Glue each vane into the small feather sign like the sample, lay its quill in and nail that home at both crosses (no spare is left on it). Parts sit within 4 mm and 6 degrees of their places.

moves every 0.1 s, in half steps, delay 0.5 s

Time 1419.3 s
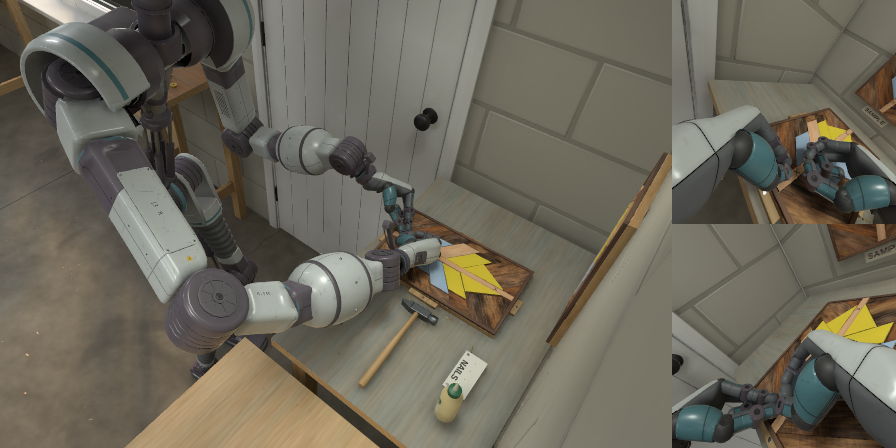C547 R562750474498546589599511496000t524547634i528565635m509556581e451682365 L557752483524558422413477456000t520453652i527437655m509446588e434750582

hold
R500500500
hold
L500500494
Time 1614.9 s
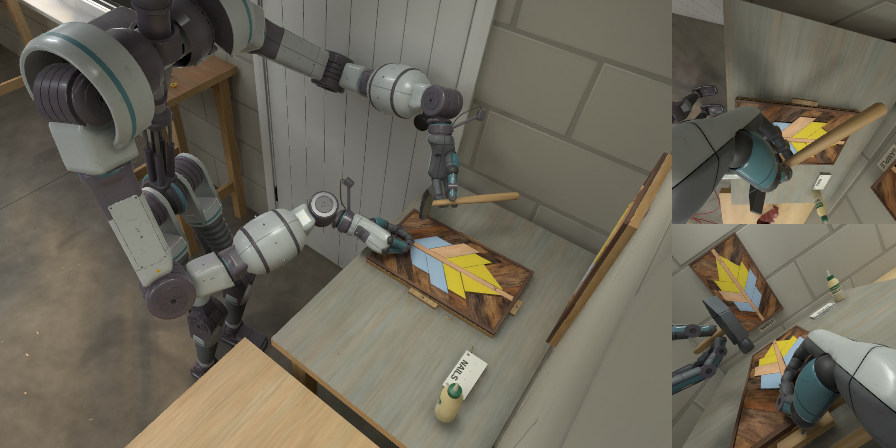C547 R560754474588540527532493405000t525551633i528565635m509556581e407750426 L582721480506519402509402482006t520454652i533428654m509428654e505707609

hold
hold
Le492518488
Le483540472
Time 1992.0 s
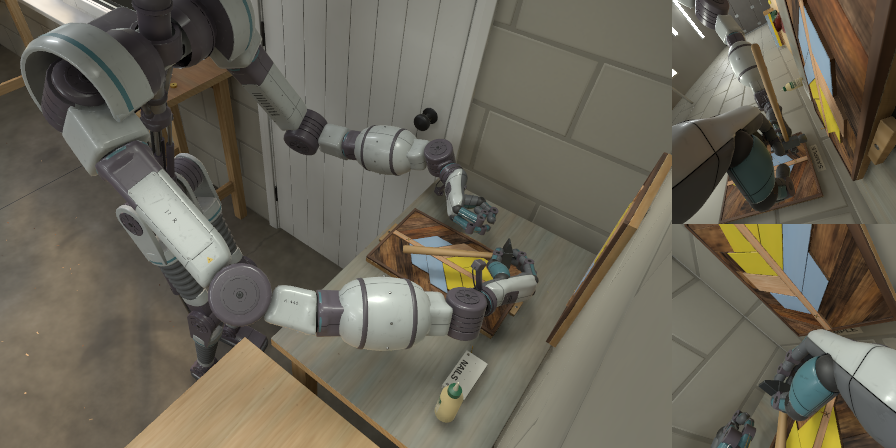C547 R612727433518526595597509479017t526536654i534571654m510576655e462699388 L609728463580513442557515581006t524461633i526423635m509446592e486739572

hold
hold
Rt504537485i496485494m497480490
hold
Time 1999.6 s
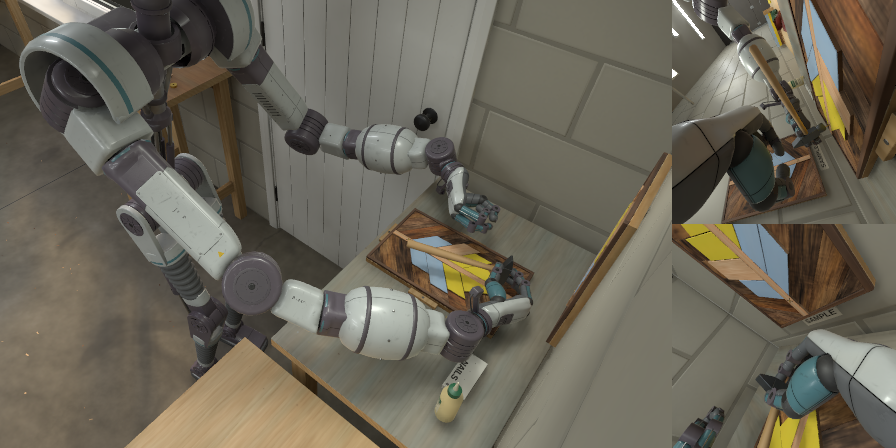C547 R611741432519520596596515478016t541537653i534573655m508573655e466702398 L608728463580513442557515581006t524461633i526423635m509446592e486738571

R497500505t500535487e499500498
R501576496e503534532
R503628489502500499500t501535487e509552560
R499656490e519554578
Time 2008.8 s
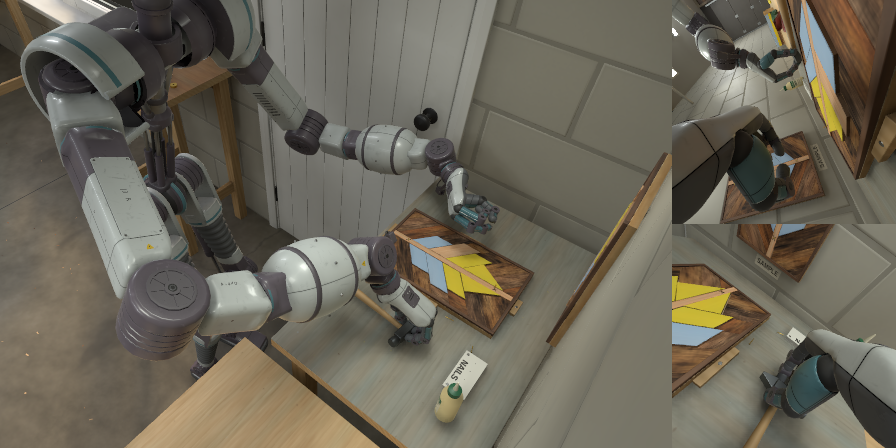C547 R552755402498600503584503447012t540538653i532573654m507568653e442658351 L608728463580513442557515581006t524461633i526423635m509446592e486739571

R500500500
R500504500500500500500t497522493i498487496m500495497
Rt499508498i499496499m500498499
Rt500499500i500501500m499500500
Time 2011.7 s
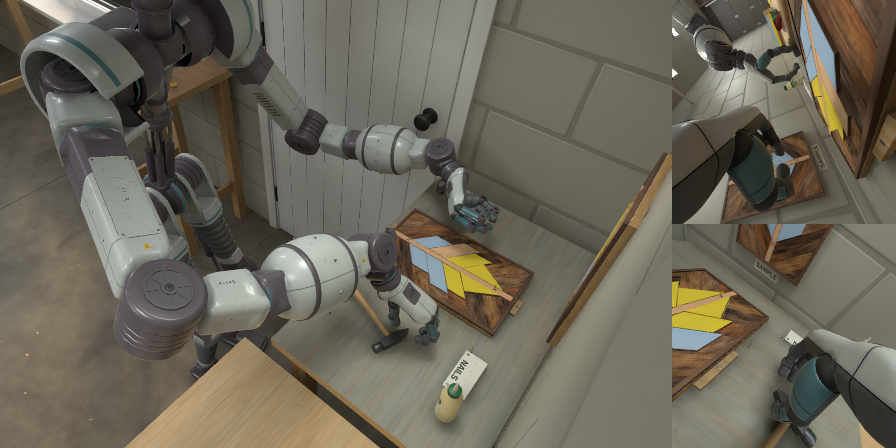C547 R552749403499600502583501445042t521527653i534589654m509589655e442655351 L608728463580513442557515581006t524461633i526423635m509446592e486739571

hold
hold
R495502497499508502500 L509504510
R489506493497516503500 L516508520
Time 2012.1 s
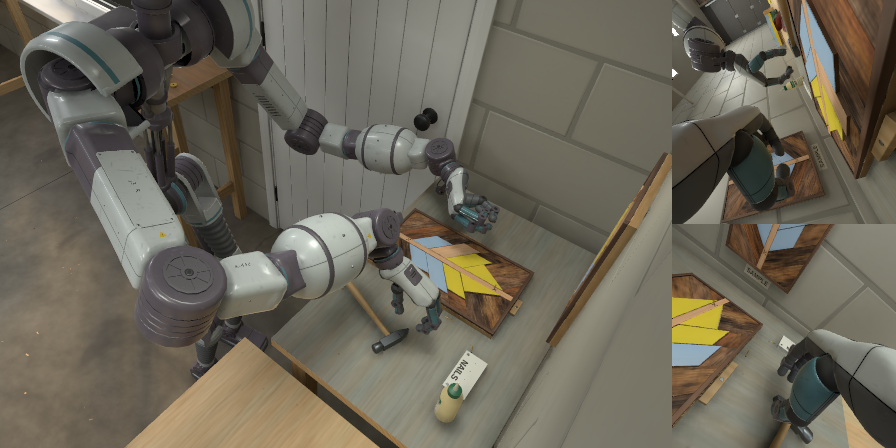C547 R553745407499600493578496437042t521527653i534589654m509589655e449654355 L608729463580513442557515581006t524461633i526423635m509446592e486739571

R483510486497524503500 L519510523
R480510483495528506500 L516506518
R478510482493530506500e518506511 L509502510
R478510483493528506500e518504511
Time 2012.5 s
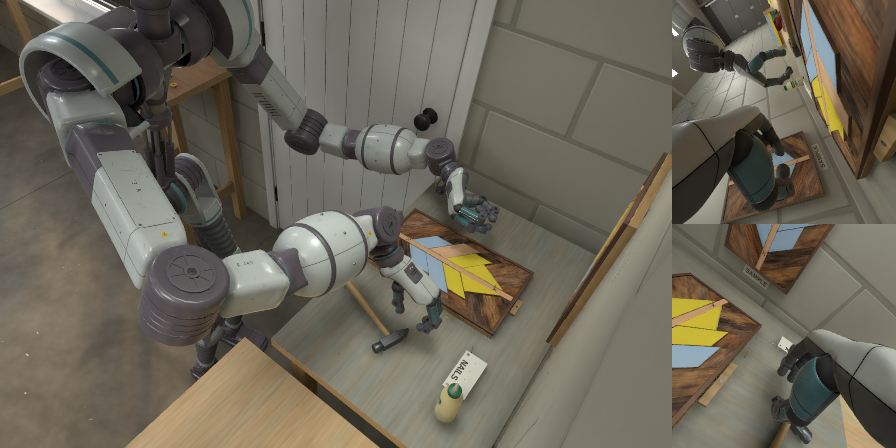C547 R552745406499600493576496435042t521527653i534589654m509589655e450655355 L609729463580513442557515581006t524461633i526423635m509446592e486739571

R483508486495522506500
R491504490497516505500
R494504495
hold
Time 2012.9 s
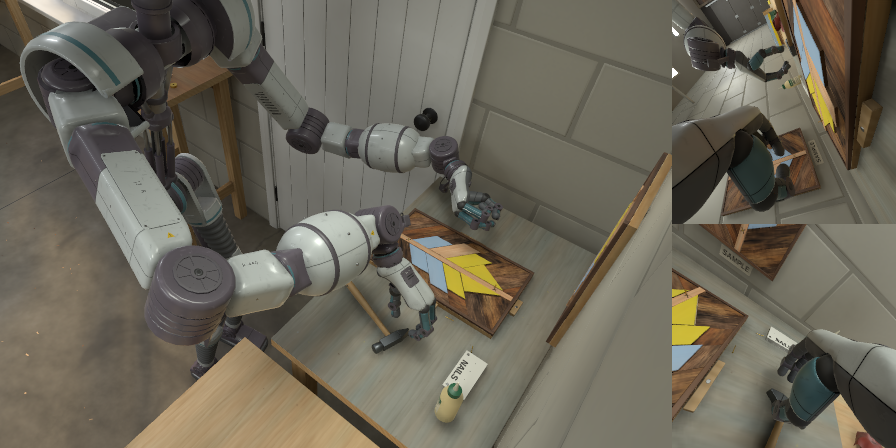C547 R548747403494599491562496422042t521527653i534589654m509589655e452657357 L612730467580513441557515581006t524461633i526423635m509446592e487738572

hold
hold
R500516500500502500500
R500530500
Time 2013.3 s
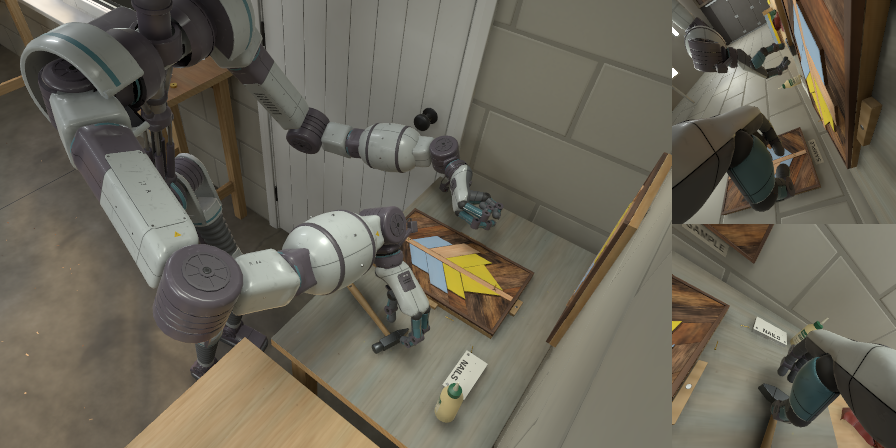C547 R546748400490599490552496415042t521527653i534589654m509589655e453658358 L612730467580513442557515581006t524461633i526423635m509446592e487738572

R498532501 L500502500
R499520498
R500518500
R500518500e504504505
R500512500
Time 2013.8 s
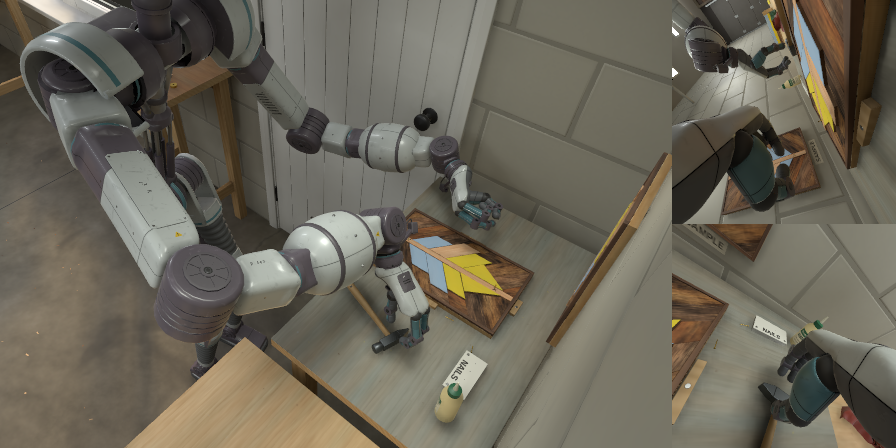C547 R546750401490599490552496414042t521527653i534589654m509589655e454660359 L612730467580513442557515581006t524461633i526423635m509446592e487738572

hold
Rt500503500i500498501m500496500
Rt500507500i500494501m500493500
Rt500510500i500491500m500490500
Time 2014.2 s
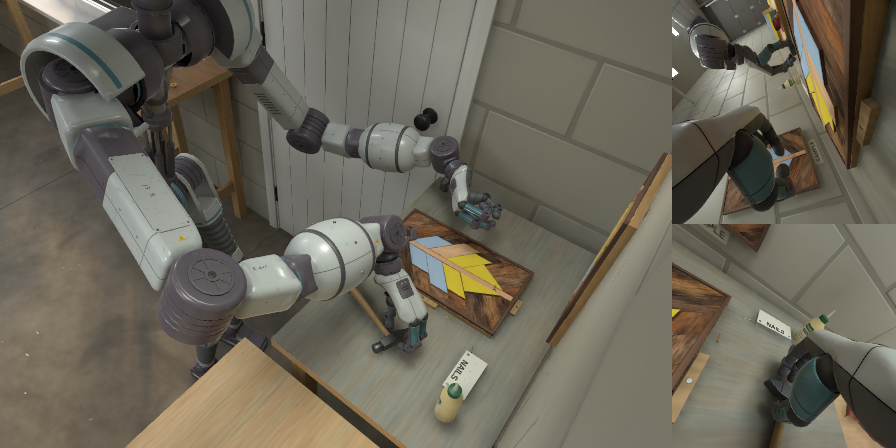C547 R545755401490599490552496414042t521527653i534589654m509589655e454662360 L612730467580513442557515581006t524461633i526423635m509446592e487738572

R500502500t500511500i500489500m500489500
Rt500511500i500489500m500489500
Rt500507500i500494500m500499500
Rt501510496i499495497m499495496
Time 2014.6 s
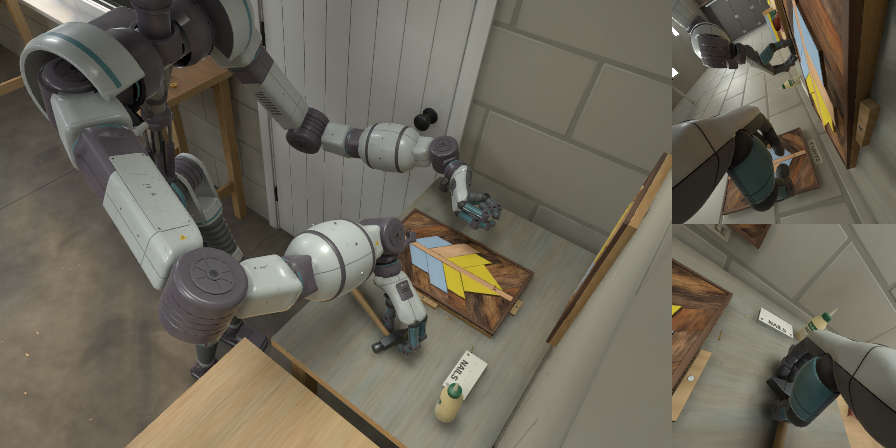C547 R546756401490599490552496414040t521528653i534588655m509587655e454662360 L612730467580513442557515581006t524461633i526423635m509446592e487738572

Rt503523491i498492496m499487493
Rt504532486i497487494m498481491
hold
Rt504532487i498485495m498480492
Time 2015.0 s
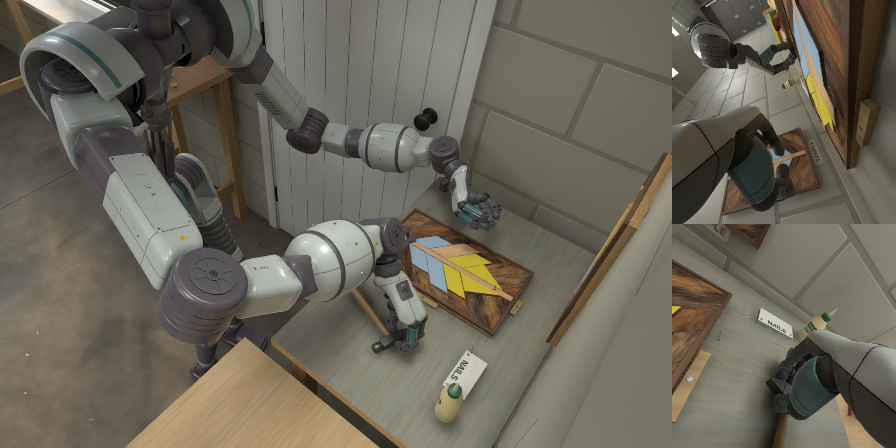C547 R546756400490599489552496414018t521538654i534577655m510577656e454662360 L612730467580513442557515581006t524461633i526423635m509446592e487738572

hold
hold
hold
R501478502
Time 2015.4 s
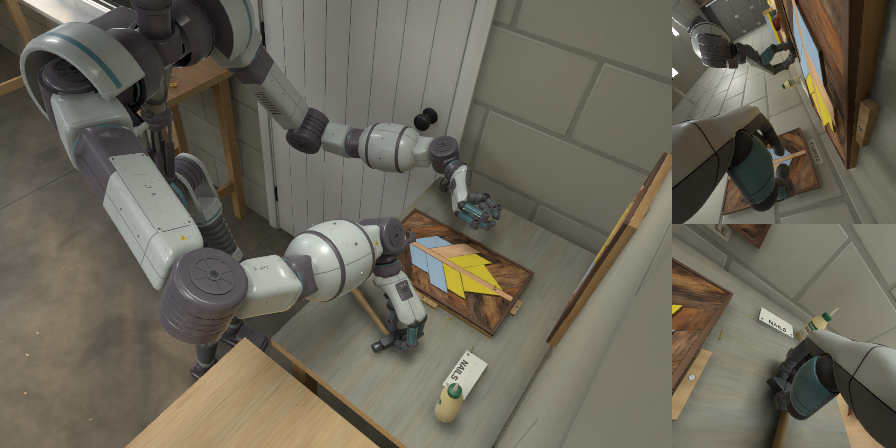C547 R546756401490599490552496415014t521541652i533575653m509577654e454662360 L612730467580513442557515581006t524461633i526423635m509446592e487738572

R505456503502500499500t503526490i499489496m500484493
R517442508508498491500t502524491i499490497m501486493
R527440513514496485500t501528489i498489496m500485493e482474482
R537434518521494479500t500532487i498487496m499485493e479474479
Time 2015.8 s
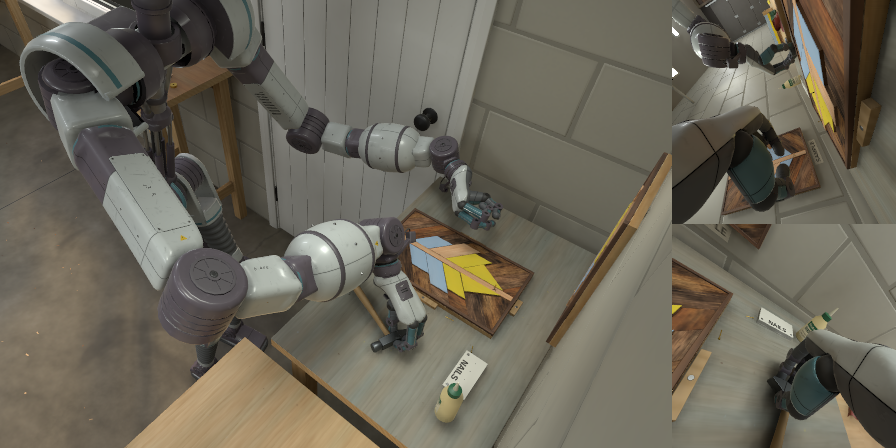C547 R546756400490599489552496415014t521541652i533575654m507576655e454662360 L612730467580513442557515581006t524461633i526423635m509446592e487738572

R546428520524494476500t501534485i498487495m499484492e475480480
R548432521526494476500e473488481
R551434523526494476500t501534486e476492484
R548446521526494476500i498487496m499484493e477500486
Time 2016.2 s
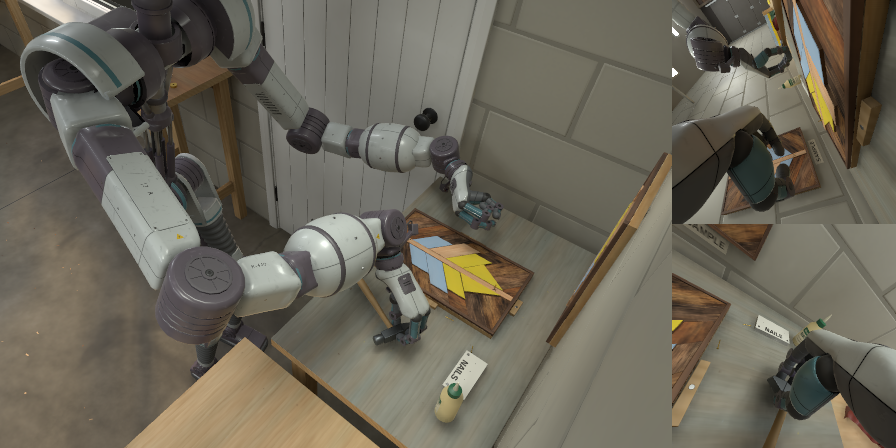C547 R548748402494600493553497415014t523540653i534575654m509575654e452658357 L612730467580513442557515581006t524461633i526423635m509446592e487738572

R546456522527494473500e478508488
R546464522527494473500e478514490
R548468521526494474500e484520494
R550472521526494474500e487524498
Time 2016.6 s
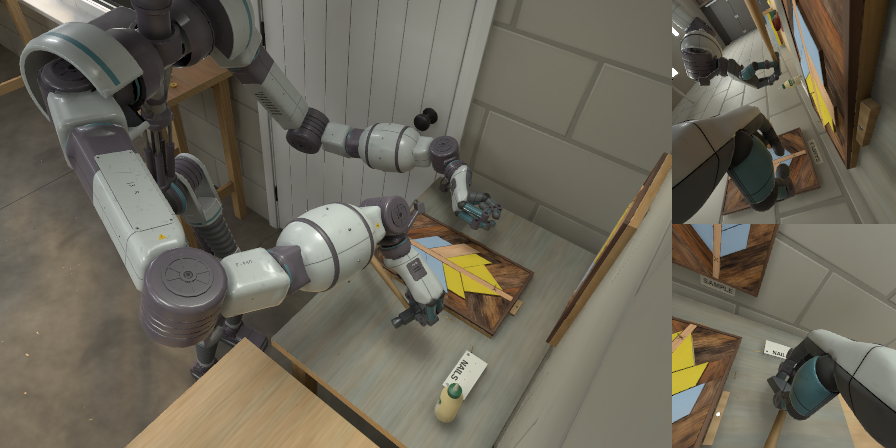C547 R558733407511599510556502417014t523540653i533574653m509575654e447655353 L612730467580513441557515581006t524461633i526423635m509446592e487738572

R551476523527494473500e489528499
R549484523527494473500e490534503
R548488521527494473500e492540509
R549494523527494473500e495546512
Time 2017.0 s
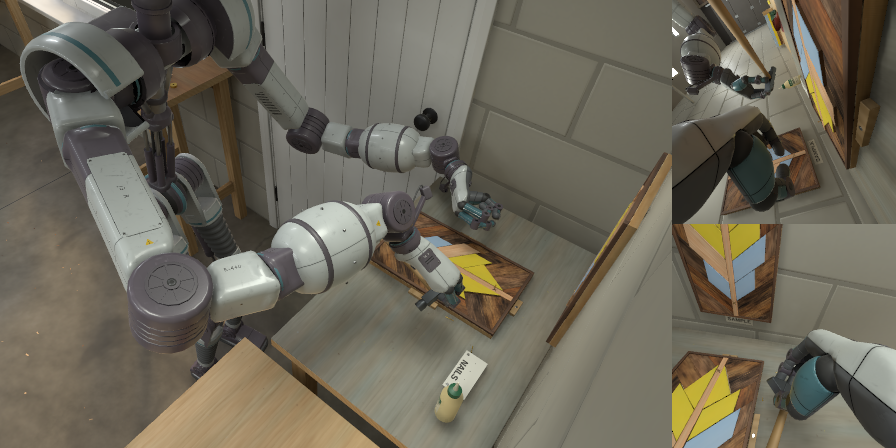C547 R569724413528592529561506421014t522540653i534574654m510575654e444657352 L612730467580513442557515581006t524461633i526423635m509446592e487738572

R549498523526494474500e501550516
R549506525526494474500t503534486i498489496m498481491e504560522
R551504524527494473500e506564527
R551510524527494473500e508572535
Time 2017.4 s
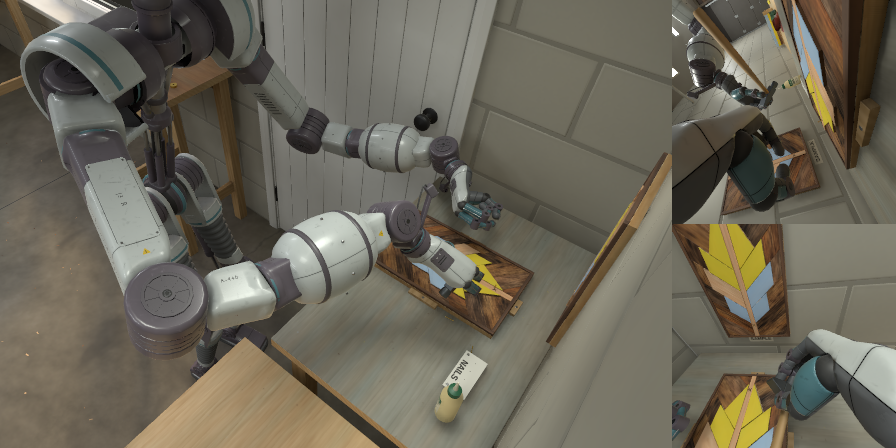C547 R581719419542578546566508425014t521540653i534573654m510576654e442664352 L612730467580513442557515581006t524461633i526423635m509446592e487738572

R551514524527496473500e511580545
R551518524527496473500e512588555
R551522524526496476500e514590562
R542538521521496479500t507533486i498490496m498479490
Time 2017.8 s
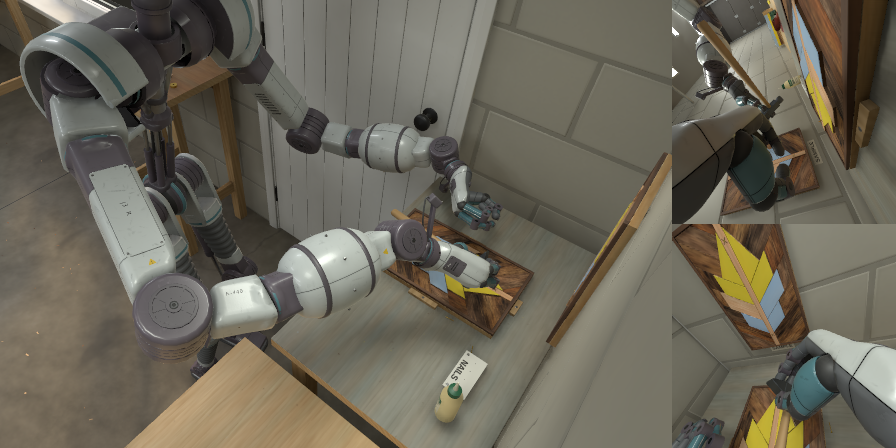C547 R592717424553559561571509431014t519540652i533573653m510577655e443675357 L612730467580513442557515581006t524461633i526423635m509446592e487738572

R532550516516498485500
R515552508512500490500
R506544505
R498536501
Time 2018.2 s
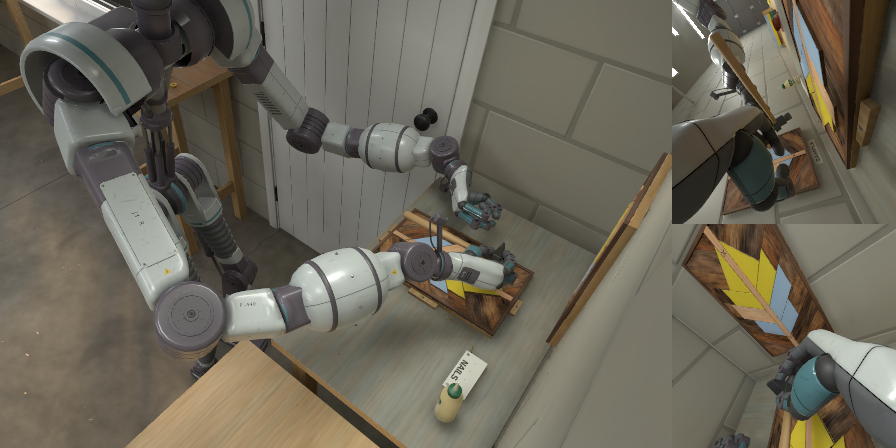C547 R603719430558535573576508436014t518541652i533573653m509578655e446691367 L612730467580513442557515581006t524461633i526423635m509446592e487738572

R498524501
R498514501
hold
hold
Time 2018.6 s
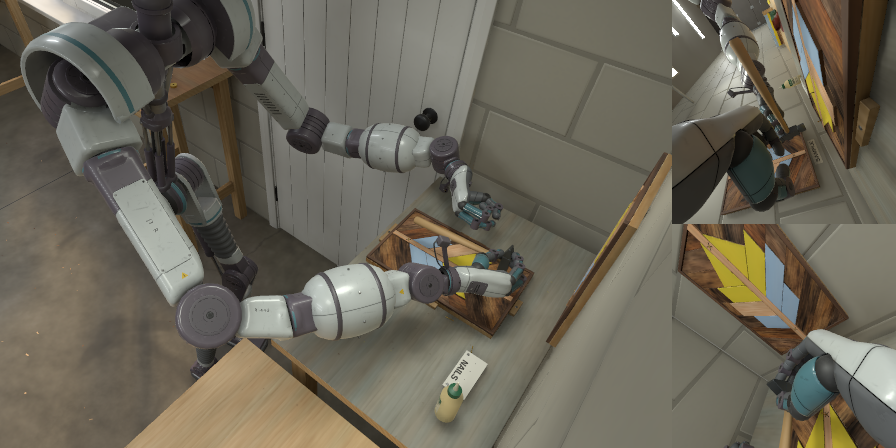C547 R609728433559522577578506438014t518541652i533573653m509577655e447703377 L612730467580513442557515581006t524461633i526423635m509446592e487738572

R500498500501500502500t508533486
hold
hold
R501472502
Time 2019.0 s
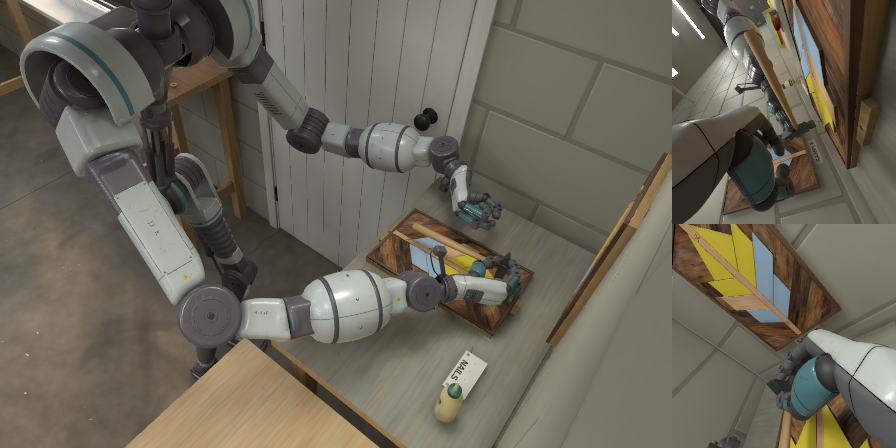C547 R609732433560522577578506438014t518541652i533573653m509578655e446706379 L612730467580513442557515581006t524461633i526423635m509446592e487738572

R501442502499500498500
R501414502
R499412502498498499500
R501420502e510452470
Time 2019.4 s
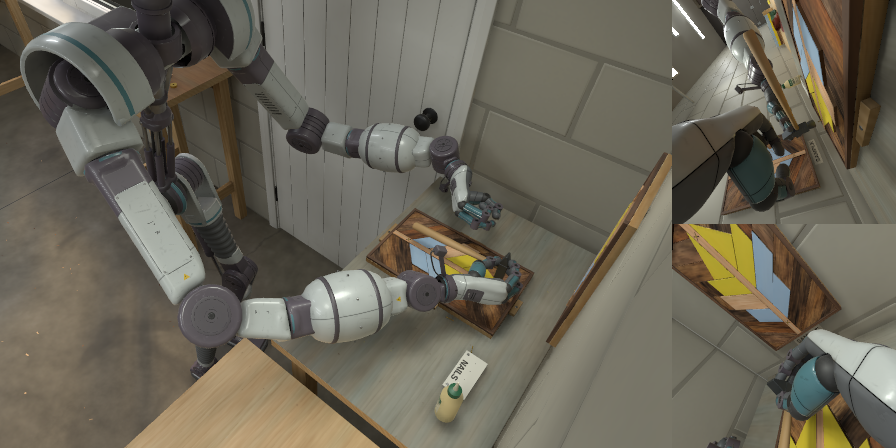C547 R609732433560522577578507438014t519541652i533573653m509577655e447705379 L612730467580513442557515581006t524461633i526423635m509446592e487738572

R501444502e508462479
R501474502500500500500e505480488
R500508500e500502500
R500612494e491560538
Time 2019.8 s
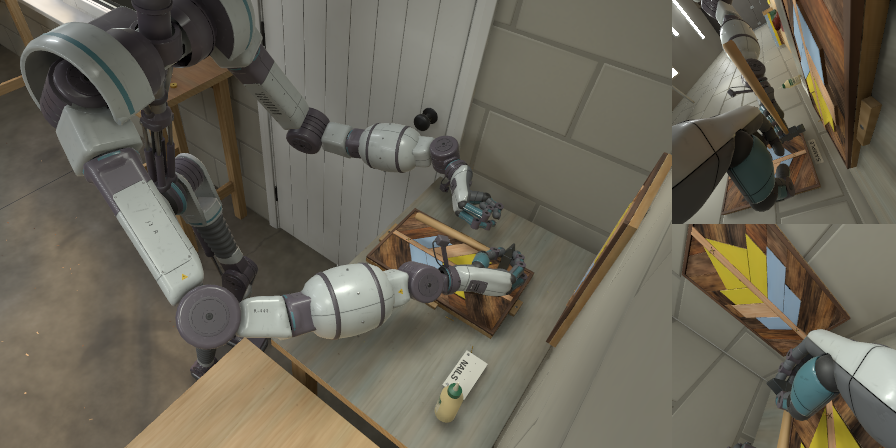C547 R609719434560522577578505438014t519541652i533574654m509577655e447699374 L612730467580513442557515581006t524461633i526423635m509446592e487738572

R498716488t508533486m499479489e488610585
R496658493e489580562
R501436504e499476477
R504300505t500534486i498485494m498482492e512396421
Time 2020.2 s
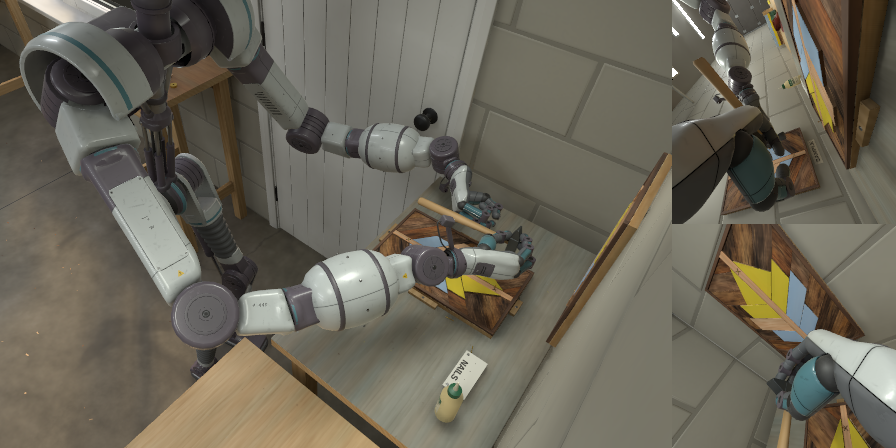C547 R609710434560522577578503438014t519541652i533574654m509577655e448695371 L612731467580513442557515581006t524461633i526423635m509446592e487738572

R500328508e515404437
R493462506e504468480
R497620497e491560534
R504716486e489612583
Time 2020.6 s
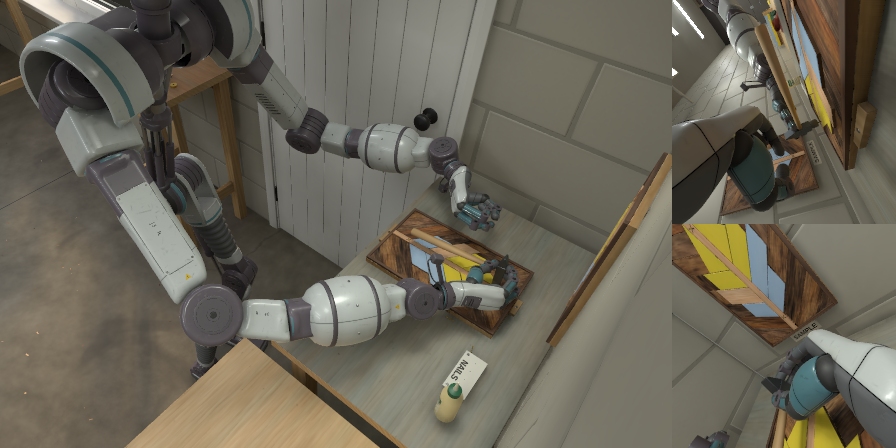C547 R609736433560522577579504438016t525539653i533575654m510577654e446706379 L612731468580513442557515581006t524461633i526423635m509446592e487738572

R501650489e491576561
R499434504t504534486i498486495m498479491e499474477
R500294508e512394421
R498328509e515404437
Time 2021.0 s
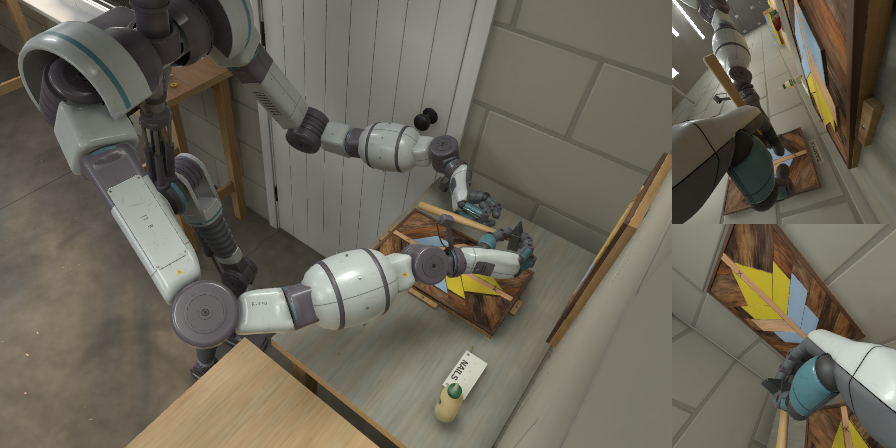C547 R609713434560522577578503438016t524540653i533574653m510578655e448699374 L611731468580513442557515581006t524461633i526423635m509446592e487738572

R495464504e504468480
R498622494e492560536
R505716488e488612585
R500648492e491578561
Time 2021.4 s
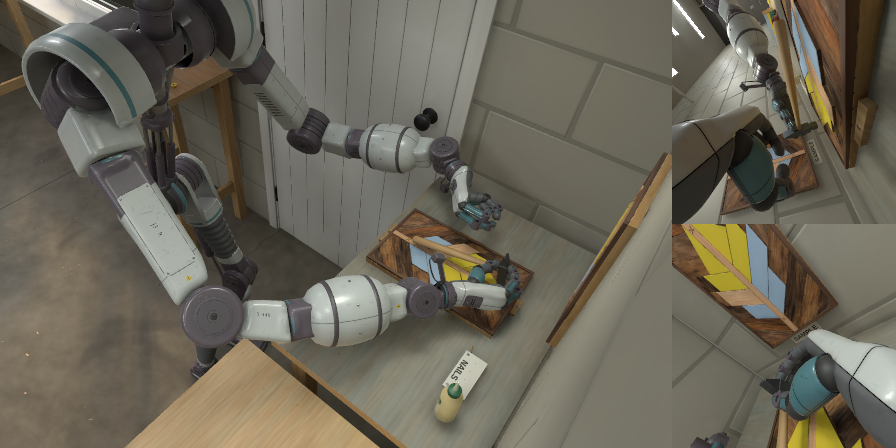C547 R610724433560521577578503438017t523539653i533574653m511580655e448699374 L612730467580513441557515581006t524461633i526423635m509446592e488738572

R499434504e501474475
R500292508e511392419
R498326509e515402437
R495462504e504468480
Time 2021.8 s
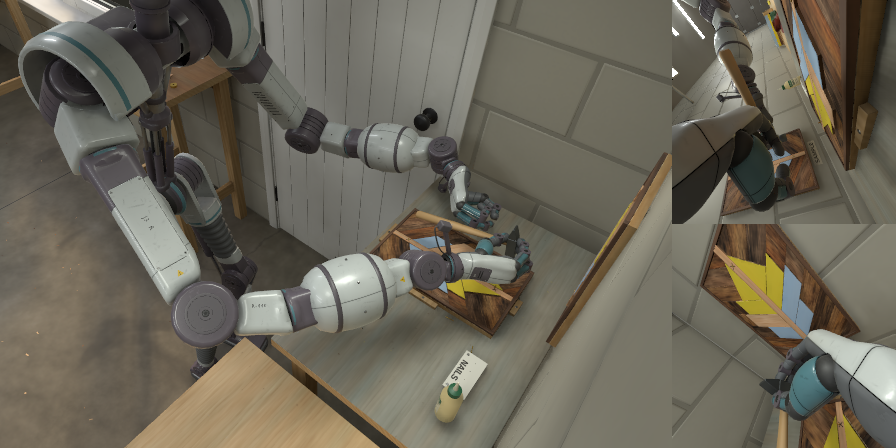C547 R609726433559523577579504438017t525539653i533574653m511579655e447706380 L611731468580513442557515581006t524461633i526423635m509446592e487738572

R498620494e491560534
R505708488e489610581
R500660492e491582567
R499458502e498486486
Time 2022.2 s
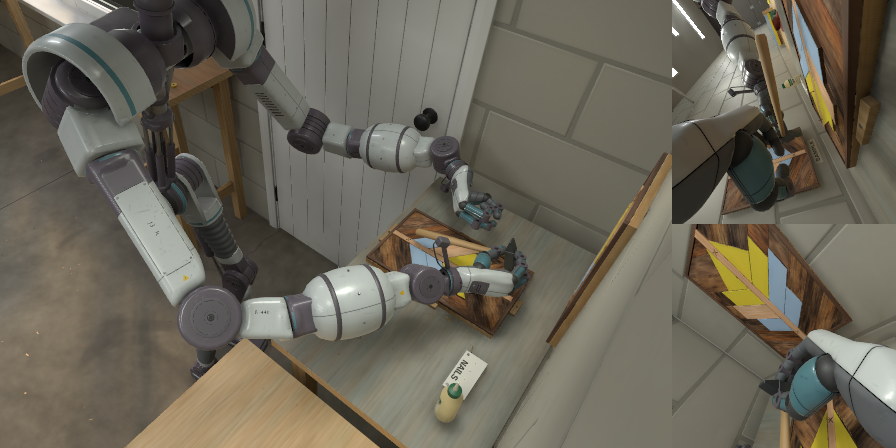C547 R610710434560521577578502438017t525538653i533573653m511579656e448694372 L612729467580512441557515581006t524461633i526423635m509446592e488737572

R498304507e511400424
R498356507e511422447
R494522502e501502502
R499612496e493554531
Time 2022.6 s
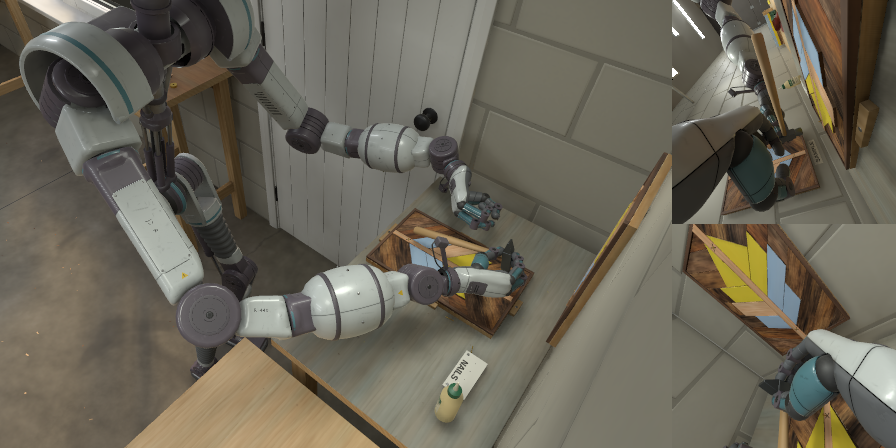C547 R609739433559523577579505439018t526538653i533574653m511580656e447709382 L612731467580513442557515581006t524461633i526423635m509446592e487738572

R507578494e496544528
R505532496e499518519
R494534500e498514515
R492520502e496512507
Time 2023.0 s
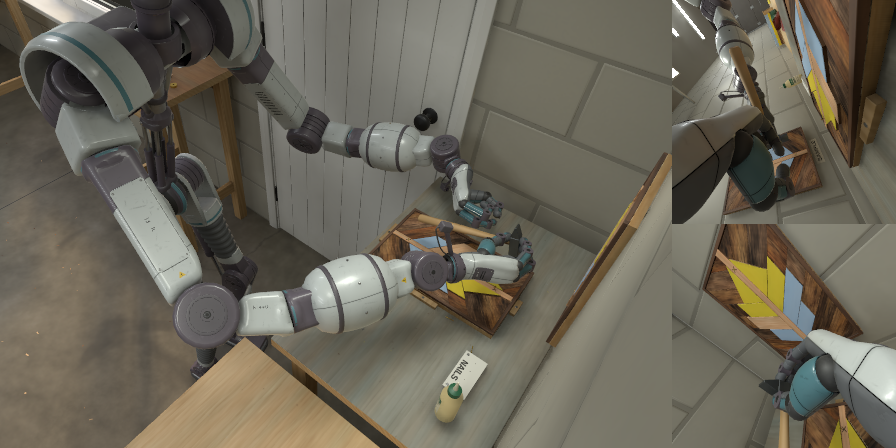C547 R609715434560522577578503438017t525538653i533573653m511579656e447699374 L611729467580512441557515581006t524461633i526423635m509446592e487738572

R500500500e501502502
Re502498499
hold
hold
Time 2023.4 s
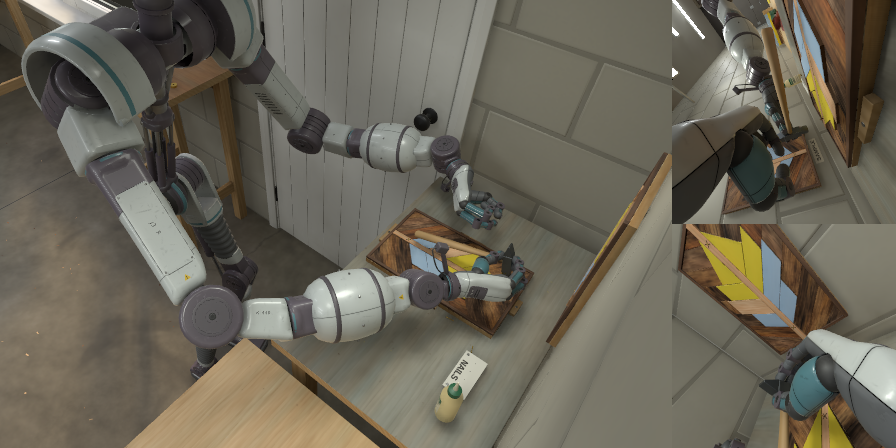C547 R610731433560522577579503438017t524538653i533573653m511579656e447706379 L612730467580513442557515581006t524461633i526423635m509446592e487738572

hold
Rt504536485m497479490
hold
R500492500502500501500
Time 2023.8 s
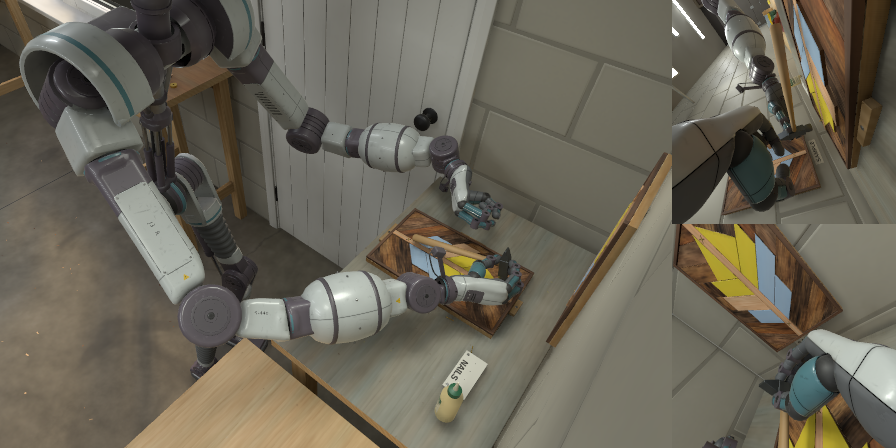C547 R609733433560522577578503438017t524538653i533573653m511579656e446707380 L612731467580513442557515581006t524461633i526423635m509446592e487738572

R500470500507500504500
R499444502511502509500
R499426502514504512500e510438457
R499426502514502512500
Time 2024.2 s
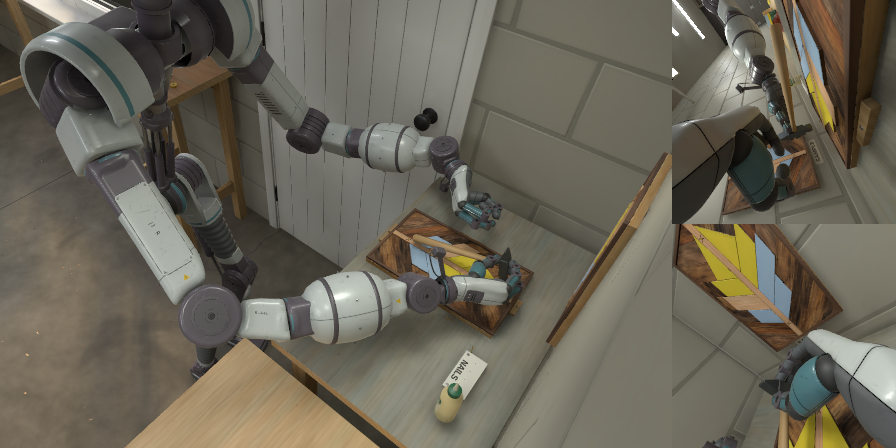C547 R609732433560522577578503438017t525538653i533573653m511579656e446707380 L612730467580513442557515581006t524461633i526423635m509446592e487738572

R501440502512502511500
R500460500509502508500t505536485
hold
R499534498
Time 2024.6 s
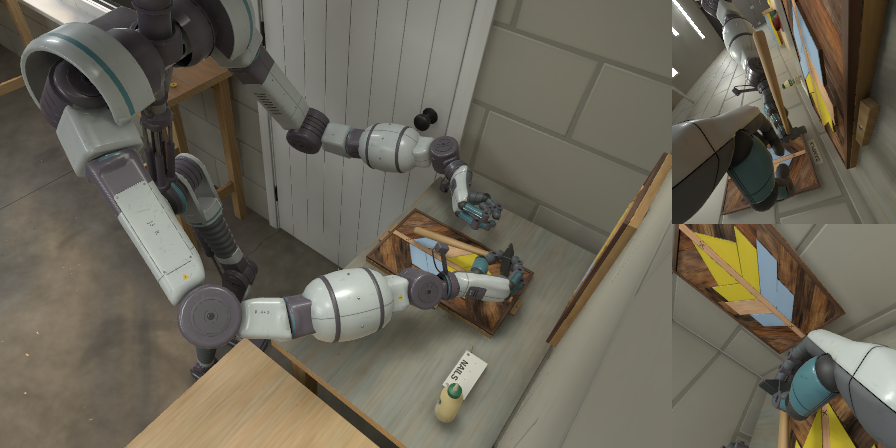C547 R609724433560520578577510438017t525538653i533573653m511579656e447700374 L612730467580513442557515581006t524461633i526423635m509446592e487738572

R500644492
R498728488
R499598496
R504372505t499536485e501442454
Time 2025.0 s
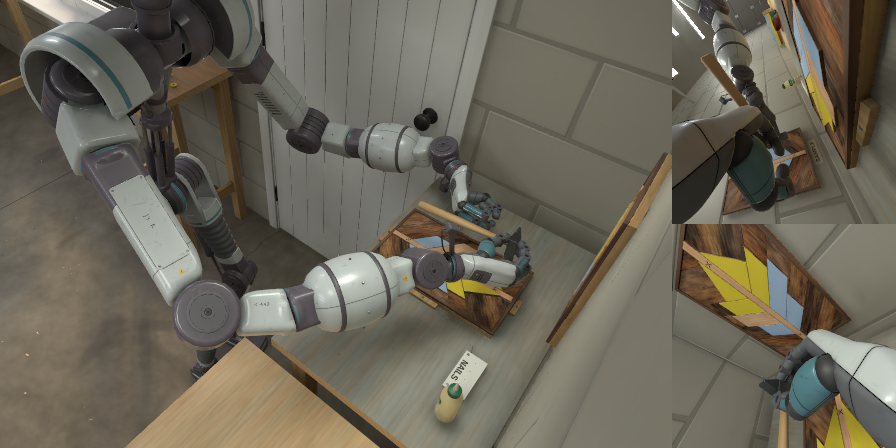C547 R609713434560518578575519437017t525538653i533573653m511579656e449692370 L612731467580513442557515581006t524461633i526423635m509446592e487738572

R500298506e508392422
R498360507t502536485i498487495
R495510504
R501652496t504536485
